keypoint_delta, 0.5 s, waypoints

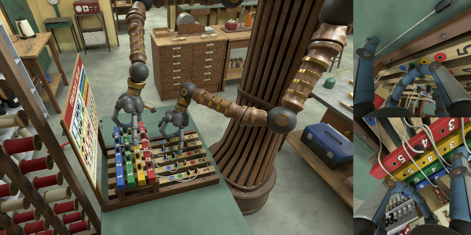R -251 656 733, -33 93 -19, -81 -38 -45, 0, tips 0 -7 165, 134 0 167, -1 7 164, -136 0 166. L -44 775 778, -34 92 -18, 81 38 44, 0, tips 0 6 163, 116 0 177, 1 -9 162, -116 0 177. Base. Camera 853, 0 63 77, 100 1 0

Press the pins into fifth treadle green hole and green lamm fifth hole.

R500476512513506508487494494t500491498i512500490m501512498r489500492 L502474514517506508490495493t500512500i530500481m499491500r473500483 B501500500
